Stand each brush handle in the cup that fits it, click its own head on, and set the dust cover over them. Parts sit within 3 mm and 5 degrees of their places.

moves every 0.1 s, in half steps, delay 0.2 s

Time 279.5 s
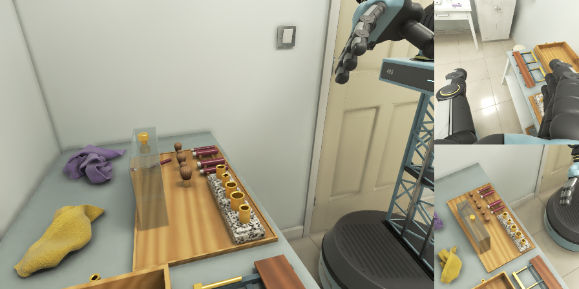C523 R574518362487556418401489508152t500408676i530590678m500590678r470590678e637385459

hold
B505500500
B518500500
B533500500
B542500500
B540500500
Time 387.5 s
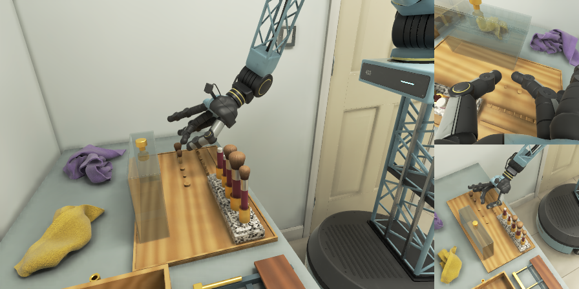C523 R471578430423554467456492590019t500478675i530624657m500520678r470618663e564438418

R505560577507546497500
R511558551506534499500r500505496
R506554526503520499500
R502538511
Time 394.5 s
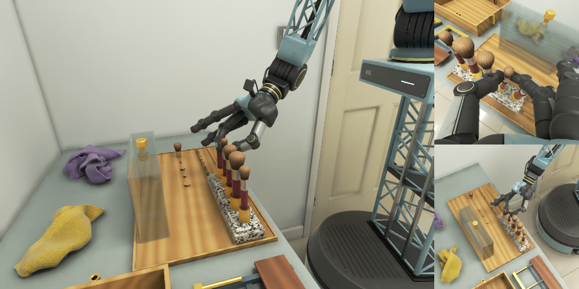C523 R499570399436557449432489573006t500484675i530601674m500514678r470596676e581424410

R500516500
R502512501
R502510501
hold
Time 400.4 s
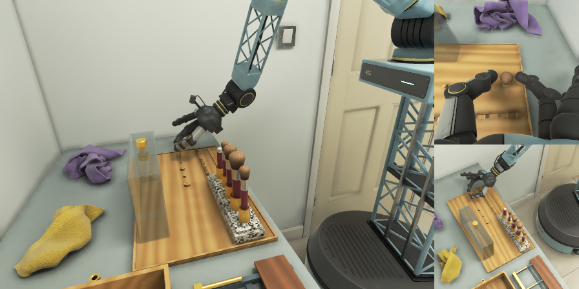C523 R459591460420557485481500598032t500471676i530624657m500526678r470625657e551449430

Rt500504500m500495500
Rt500504500m500495500
Rt500501500m500499500
Rt500502499i500497503m500495498r500497502
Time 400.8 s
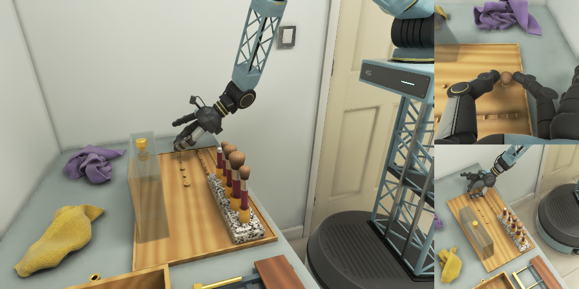C523 R458591460419557485481500598023t500475676i530624657m500522679r470625657e551450430

Ri500493506r500495504
Rt500504499i500493506m500494498r500493506
Rr500493506
Ri500495504r500492506
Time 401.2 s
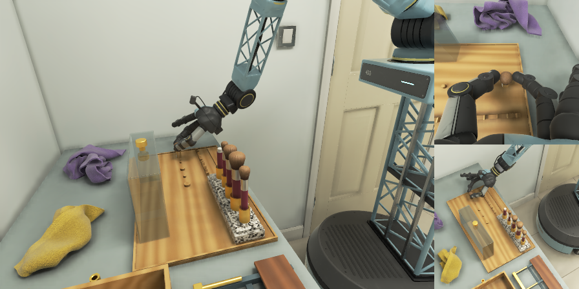C523 R458591460419557485481500598023t500475676i530619662m500521678r470620660e551450430

Rr500495504
R500496500t500503499i500496503r500496502
R500480500r500497502
R503458499500498500500
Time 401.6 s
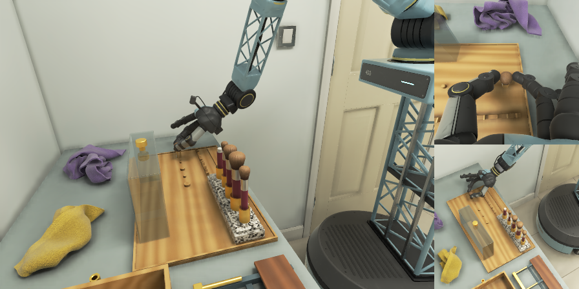C523 R458591460419557485481500598022t500476676i530615665m500521678r470613666e551450430

R511440488500490500500e526446508
R519434472500482500500
R533440442500472500500
R548450421500464500500e536446508
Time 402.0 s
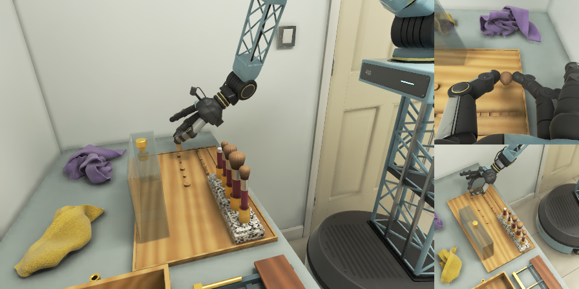C523 R461580457420557479475500597022t500475676i530613666m500521678r470611667e556440432

R555454409500464500500e539450496
R558456406498468499500e543450491
R558454406498470499500e544450489
R558454406500470500500e546452490
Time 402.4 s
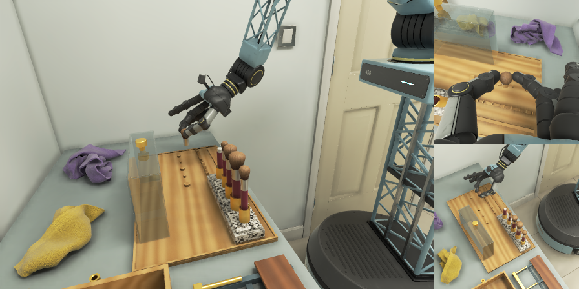C523 R473569436429557460451500587022t500475676i530613666m500521678r470611668e564428431

R556456405500470500500e547454491
R556458405498470499500e546456493
R550458413498470499500e540462499
R545464429498470499500e531468504
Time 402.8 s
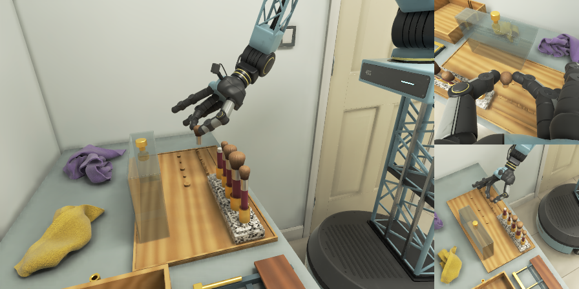C523 R484561419437557447436499577022t500475676i530613666m500521678r470611668e574419429

R539486454498474499500
R534506480500482500500
R521510495500490500500
R508504498
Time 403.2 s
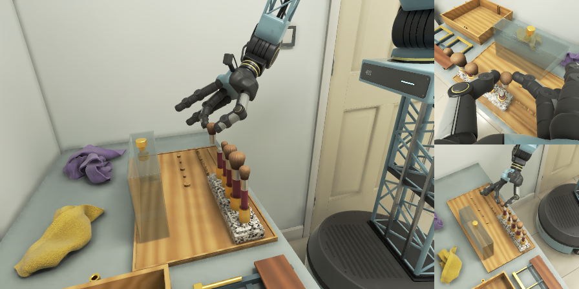C523 R493557408447557438424499564022t500475676i530613666m500521678r470611668e578415429

hold
hold
R504504508t500505499i500499500m500493498
R510508514499500502500t500510497i500498501m500486495r500499501
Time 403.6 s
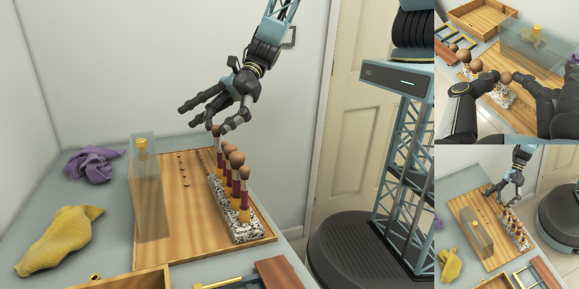C523 R494557408448557436422500563022t500475676i530613666m500521678r470611668e578415430

R509510516t500515494i500496503m500477491r500495503
R506510512t500516494i500492505m500475490r500493504
R504508505i500492505r500493504
R502508501i500493504r500492504
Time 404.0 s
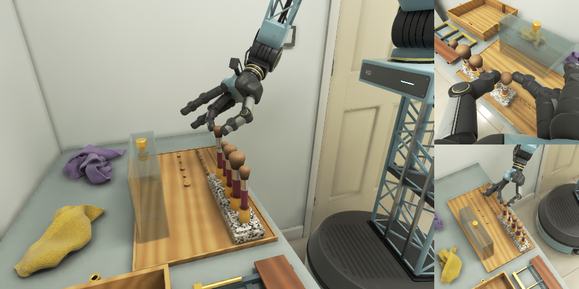C523 R496559410448556436422499563020t500477675i530609669m500520678r470607670e576416430

R500508500i500493504r500492504
R500510500i500494503r500493503
R500512500
R500514500i500496502r500497502
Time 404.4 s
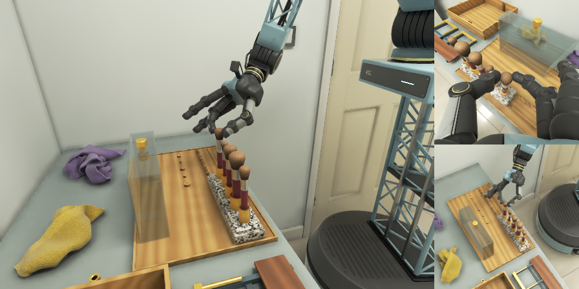C523 R496561411448557436422499563020t500477675i530600674m500520678r470598675e575418430

R500514500
R500516500i500496501
R500516500e491514489
R500512500
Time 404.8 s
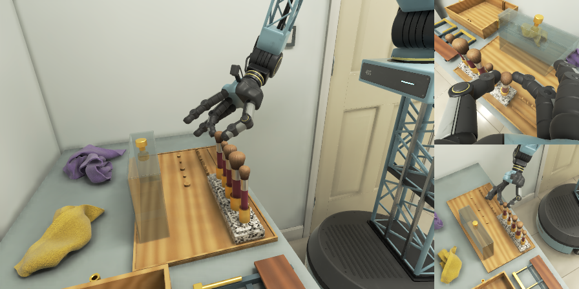C523 R496564411448556436422499563020t500477675i530596676m500520678r470595676e573420430

R502512501
hold
hold
hold
